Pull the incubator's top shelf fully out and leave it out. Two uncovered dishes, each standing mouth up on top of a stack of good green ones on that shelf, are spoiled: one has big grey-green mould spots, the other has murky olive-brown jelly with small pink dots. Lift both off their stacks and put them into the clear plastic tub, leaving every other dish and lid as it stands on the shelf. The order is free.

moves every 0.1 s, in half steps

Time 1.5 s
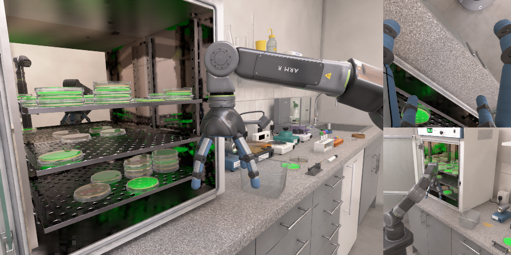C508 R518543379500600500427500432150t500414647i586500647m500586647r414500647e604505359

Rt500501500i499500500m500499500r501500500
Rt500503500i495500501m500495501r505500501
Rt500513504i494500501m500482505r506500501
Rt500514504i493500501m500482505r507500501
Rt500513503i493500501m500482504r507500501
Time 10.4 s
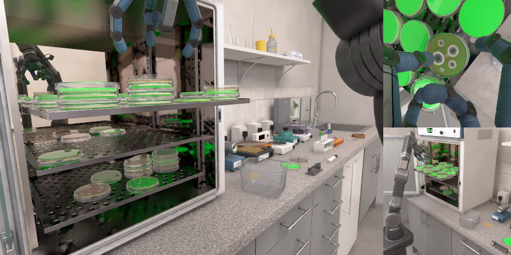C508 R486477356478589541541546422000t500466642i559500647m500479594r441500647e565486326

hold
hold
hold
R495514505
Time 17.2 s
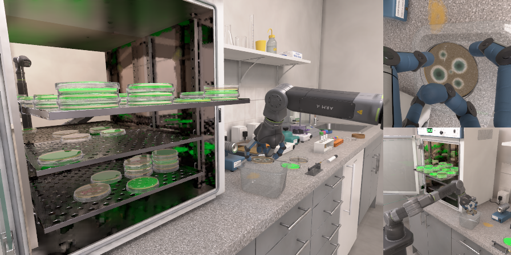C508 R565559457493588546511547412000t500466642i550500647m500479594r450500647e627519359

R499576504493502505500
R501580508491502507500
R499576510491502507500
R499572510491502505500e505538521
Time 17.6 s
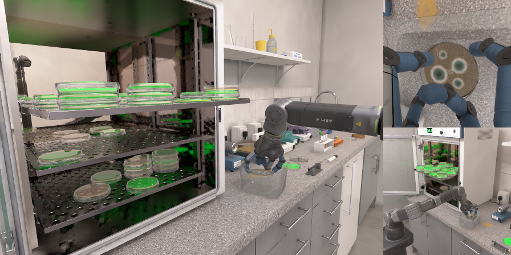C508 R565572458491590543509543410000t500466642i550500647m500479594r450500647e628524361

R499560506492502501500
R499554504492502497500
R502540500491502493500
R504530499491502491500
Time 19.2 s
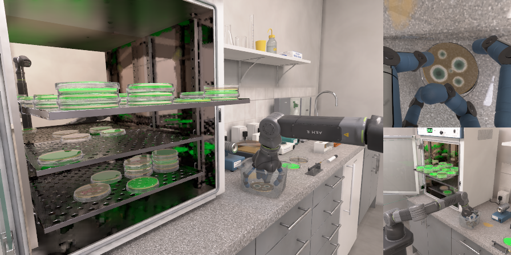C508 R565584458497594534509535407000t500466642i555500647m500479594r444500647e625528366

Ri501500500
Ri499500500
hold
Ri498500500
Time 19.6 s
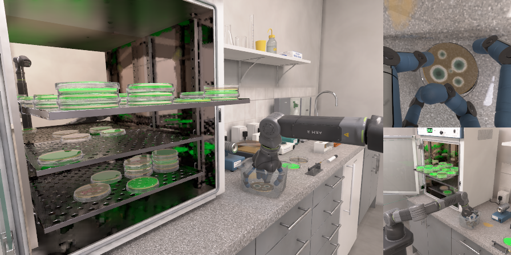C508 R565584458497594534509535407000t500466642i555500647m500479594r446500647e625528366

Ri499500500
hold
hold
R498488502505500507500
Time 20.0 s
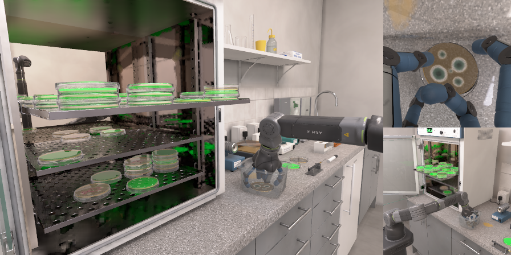C508 R565584458497594534509535407000t500466642i555500647m500479594r446500647e625528366

R496474501511498511500
R496452499515498512500
R497434496513496508500
R499412492512496500500
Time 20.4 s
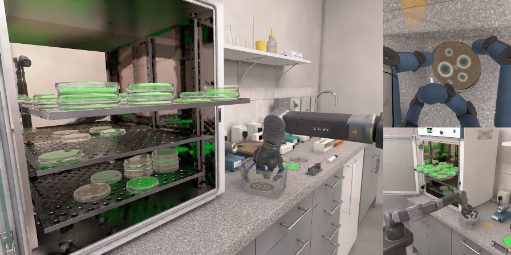C508 R564577458491591540508541409000t500466642i555500647m500479594r446500647e628526362

R500398488513496496500
R498380486511498493500e487456476
R499370478507498493500e483454478
R498370449e490452466
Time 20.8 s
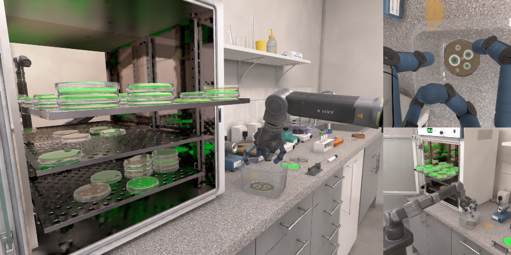C508 R564559456493589546511546412000t500466642i555500647m500479594r446500647e627519358

R497376417500498498500
R495382395498500502500
R492384388
R492380390496500501500
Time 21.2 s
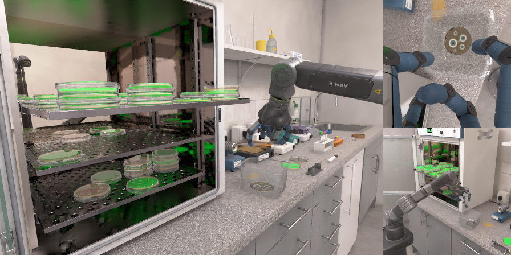C508 R564538441493588546511547412000t500466642i555500647m500479594r446500647e628511349

R489376396
R486370401496498501500
R480366407496498499500
R473364412494498499500
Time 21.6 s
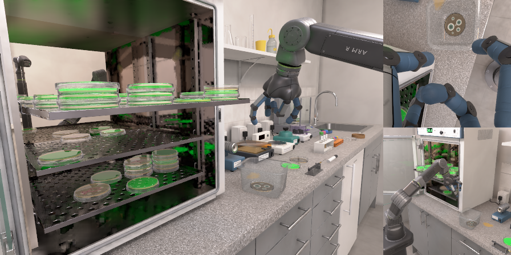C508 R562516424492589545511545412000t500466642i555500647m500479594r446500647e626504341

R467364415e435442470
R454366417496500499500e418436463
R442372420496500499500e399432453
R417388423496500498500e383436455
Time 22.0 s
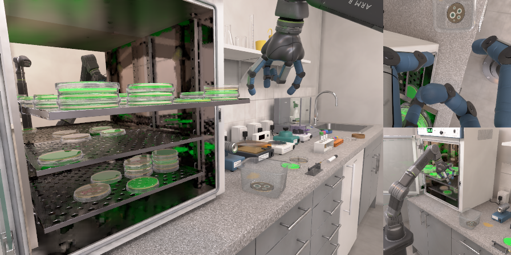C508 R557497411492590543512543411000t500466642i555500647m500479594r446500647e614493335

R397408424e376446464
R380438430498500498500
R373464439498500498500
R381484450
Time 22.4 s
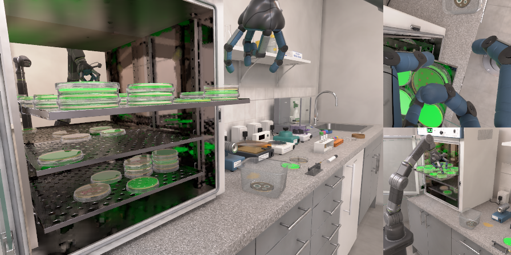C508 R540482399493591541513541410000t500466642i555500647m500479594r446500647e594486330

R398492461
R423494470
R444496479500500500500
R467496490
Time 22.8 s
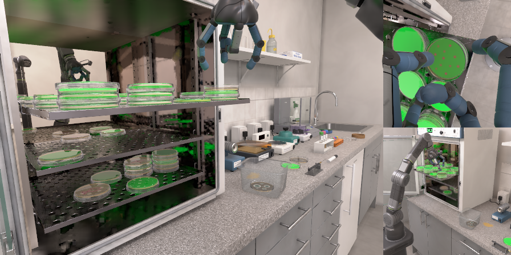C508 R522480392494591540513541410000t500466642i555500647m500479594r446500647e583485330

R484498496
hold
hold
hold
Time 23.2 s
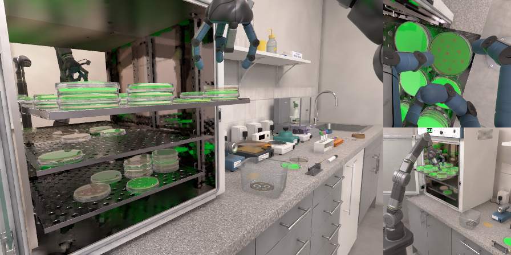C508 R520480391494591540513541410000t500466642i555500647m500479594r446500647e581485330

R499516506
R498530512
R498544518
R497548520
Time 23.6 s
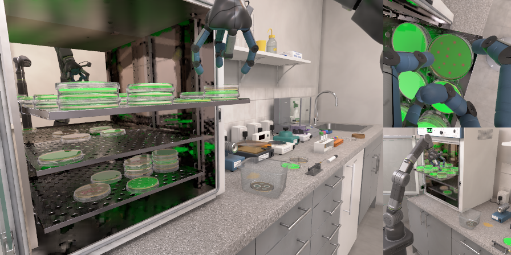C508 R520484392494591540513541410000t500466642i555500647m500479594r446500647e584485330

R497546520
R498540518
R496530514
R499522510
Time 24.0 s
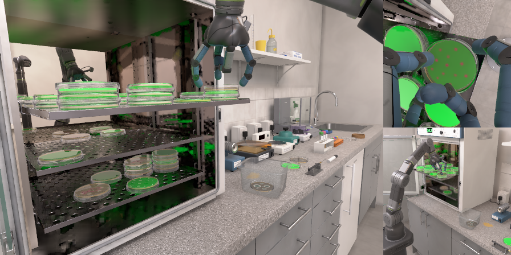C508 R520491396494591540513541410000t500466642i555500647m500479594r446500647e587485330

hold
R500506502
hold
hold
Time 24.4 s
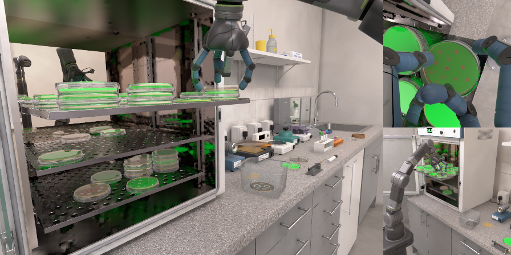C508 R519493396494591540513541410000t500466642i555500647m500479594r446500647e588485330

R500500500
hold
Ri494500500r506500500
hold
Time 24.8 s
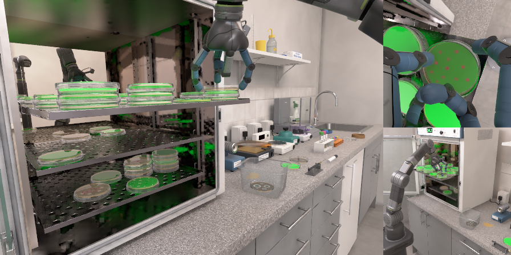C508 R519493396494591540513541410000t500466642i553500647m500479594r447500647e588485330

Ri494500500r506500500
Ri495500500r505500500
Ri494500499r506500499
hold
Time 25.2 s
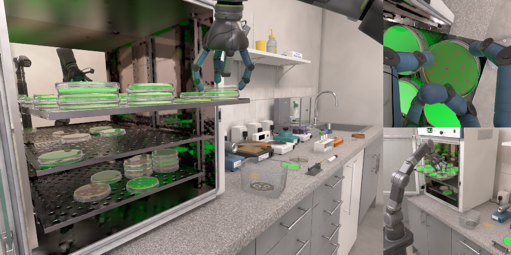C508 R519493396494591540513541410000t500466642i550500647m500479594r450500647e588485330

hold
hold
hold
hold
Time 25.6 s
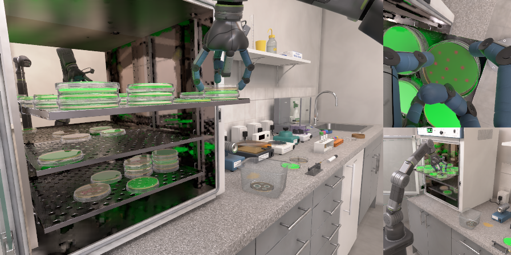C508 R519493396494591540513541410000t500466642i550500647m500479594r450500647e588485330

R505484505
R512470514
R534460535
R555466557498498500500
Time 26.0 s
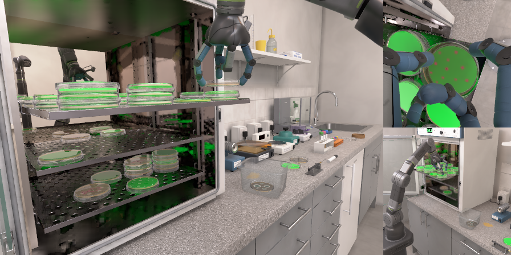C508 R521490397494591540513541410000t500466642i550500647m500479594r450500647e586486331

R580482581
R595502595498498502500
R602530600498498502500
R600556600
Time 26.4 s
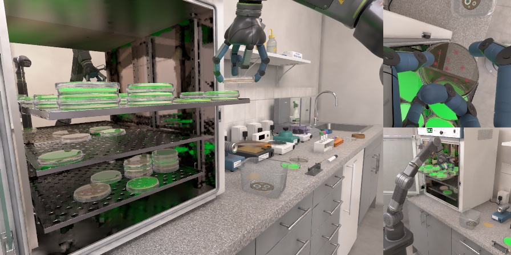C508 R535488413493592539514540409000t500466642i550500646m500479594r450500647e590489338

R591582590
R580600583
R569616575
R560624570
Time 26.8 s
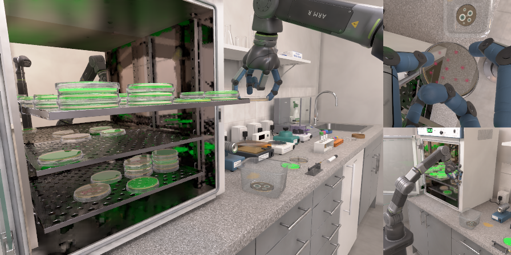C508 R549503428493592538514539409000t500466642i550500646m500479594r450500646e602492341

R552630567500502502500
R546632564500504500500e549524510
R542634568502504500500
R539632570502504498500
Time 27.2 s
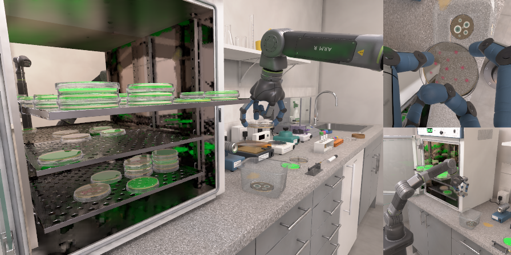C508 R557523438493592538513539409000t500466642i550500646m500479594r450500646e611496343

R535626571502504498500
R530614568502504498500
R526598562502504498500
R522582551
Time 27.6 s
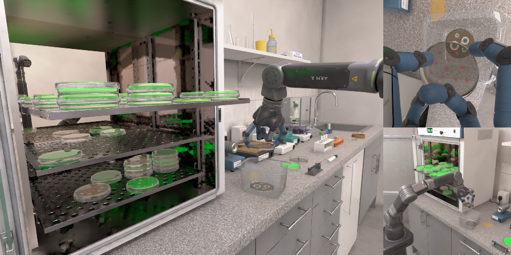C508 R563545451495592539511540409000t500466642i550500646m500479594r450500646e614502350

R515564538502502500500
R511546526502502500500
R506528513
hold
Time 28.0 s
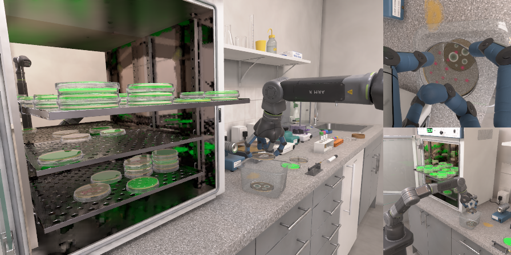C508 R565554456495591540510540409000t500466642i550500646m500479594r450500646e615505353

hold
hold
hold
R500514500
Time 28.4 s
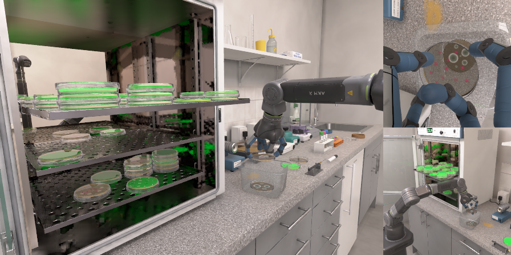C508 R565555456495591540510541409000t500466642i550500646m500479594r450500646e616505353

R498530500
R500554502498500500500
R500568502496500501500
R501576504494500503500
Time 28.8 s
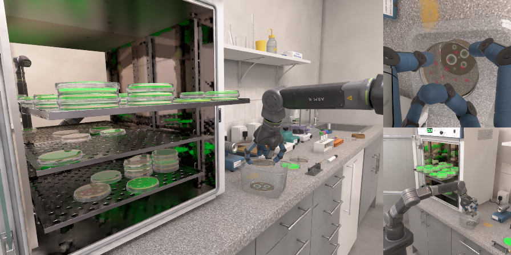C508 R565562457495592540510540409000t500466642i550500646m500479594r450500646e617507354

R499574506494500503500
R501568508494500503500
R499558510494502503500
R499548506496502501500
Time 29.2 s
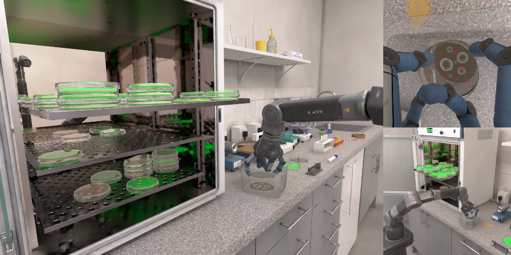C508 R565573457494593537509537408000t500466642i550500646m500479594r450500646e618511358

R499540504496502498500
R502530500497500494500
R502522500
R502512498499500496500
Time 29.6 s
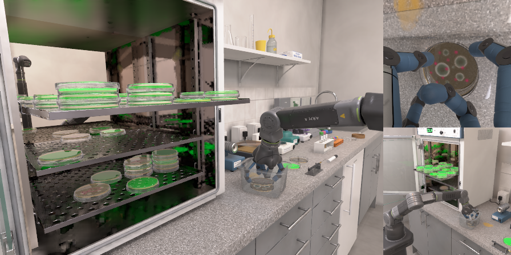C508 R565580458496594534509534407000t500466642i550500646m500479594r450500646e617512360

hold
hold
hold
Ri505500500r495500500
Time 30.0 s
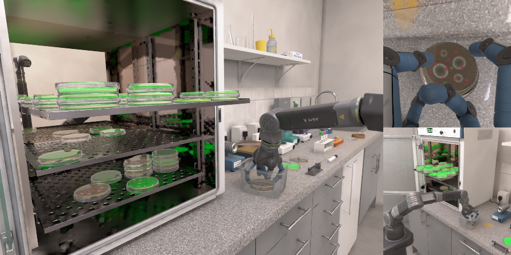C508 R566580458497594534509534406000t500466642i550500646m500479594r450500646e617512360

Ri506500500r494500500
Ri506500500r494500500
Ri503500500r497500500
Ri501500500r499500500
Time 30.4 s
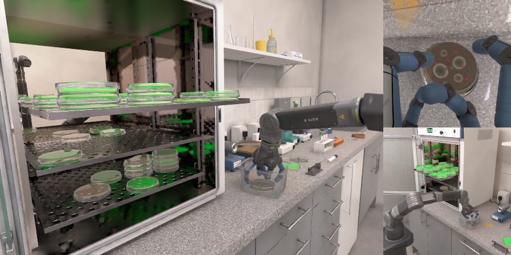C508 R566580458497594534509534406000t500466642i555500647m500479594r445500647e617512360

Ri499500500r501500500
hold
hold
hold
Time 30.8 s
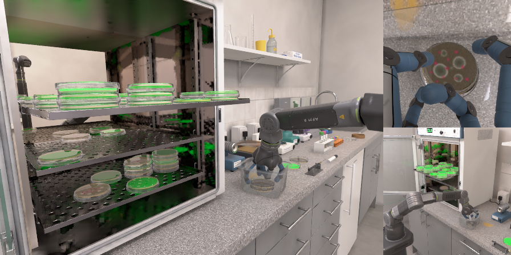C508 R566580458497594534509534406000t500466642i555500647m500479594r445500647e617512360

R498486502501500504500
R498470502503500506500
R498452498505498507500
R501442494506498501500
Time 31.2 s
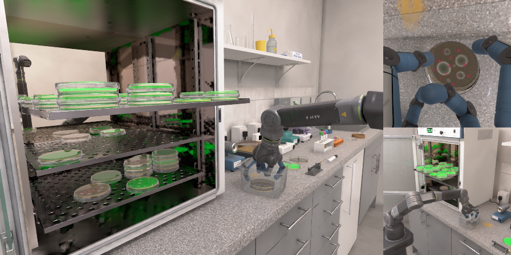C508 R565576458494593535508536407000t500466642i555500647m500479594r445500647e617512358

R499432490506498499500e501480478
R499424490506500497500
R499416494506500497500
R497412494
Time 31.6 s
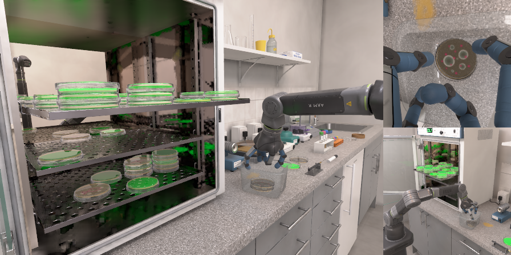C508 R565564457495592539509539408000t500466642i555500647m500479594r445500647e617508355

R499416490504500499500
R500428482
R503444478
R503460480
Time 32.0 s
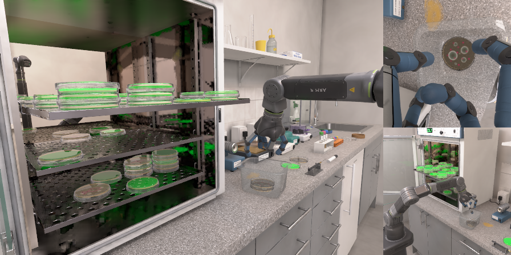C508 R565551454495591541510541409000t500466642i555500647m500479594r445500647e616504351

hold
R501490494
hold
hold
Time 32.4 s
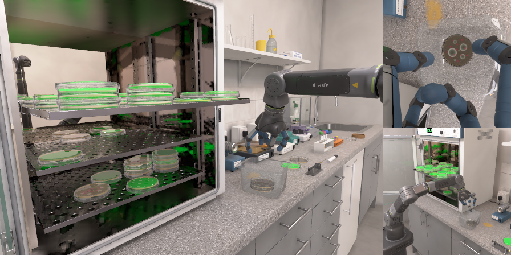C508 R565549453495591540510541409000t500466642i555500647m500479594r445500647e615503350

hold
R502492488t500488505i491500500m500511521r509500500
R503482474t500483505i497500500m500553550r503500500
R504470456t500480504i504500500m500569547r496500500
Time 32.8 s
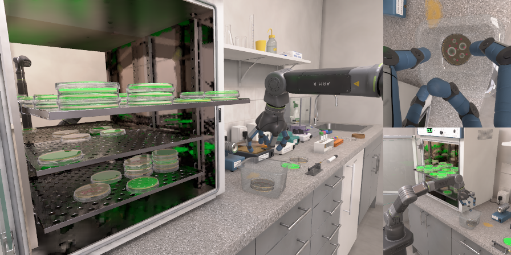C508 R566547451495591541510541409019t500456646i550500647m500491617r450500647e616502348

R505464446t500482501i513500500m500571529r487500500
R505462442t500482500i517500500m500552508r483500500
R505464446t500483500i517500500m500533501r483500500
R506472456
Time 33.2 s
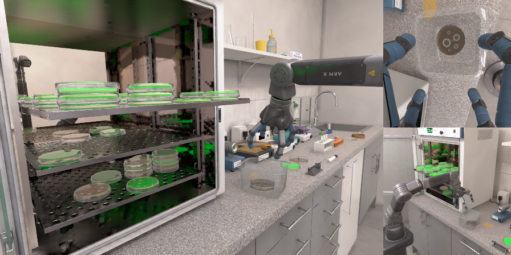C508 R567541442495591541510541409116t500432647i567500647m500565647r433500647e618498340

R504480468
R503488480
hold
hold
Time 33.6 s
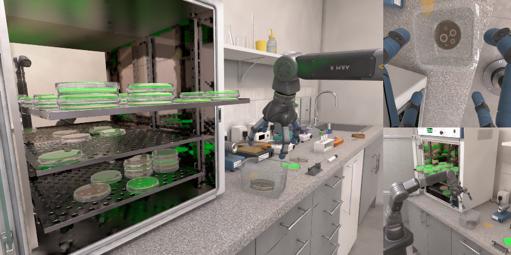C508 R567539438495591541510541409129t500427647i572500647m500572647r428500647e618496336

hold
hold
hold
hold
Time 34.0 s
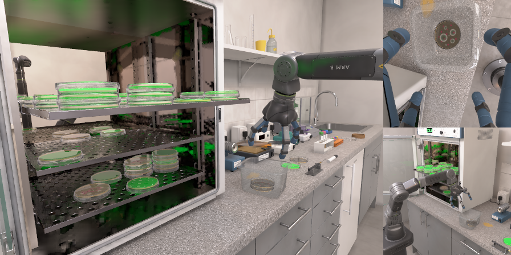C508 R567539438495591540510541409129t500427647i572500647m500572647r428500647e618496336

hold
hold
hold
hold
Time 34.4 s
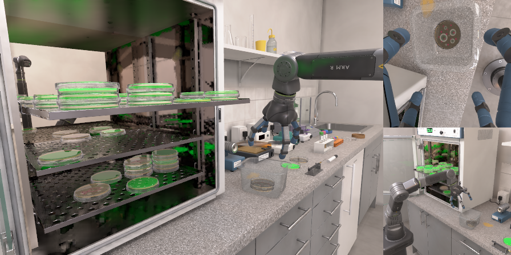C508 R567539438495591540510541409129t500427647i572500647m500572647r428500647e618496336

hold
hold
hold
hold
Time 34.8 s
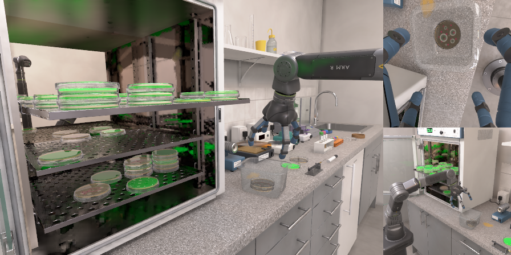C508 R567539438495591540510541409129t500427647i572500647m500572647r428500647e618496336

hold
hold
hold
hold
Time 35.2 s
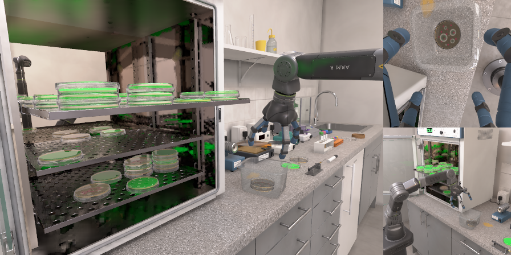C508 R567539438495591540510541409129t500427647i572500647m500572647r428500647e618496336

done
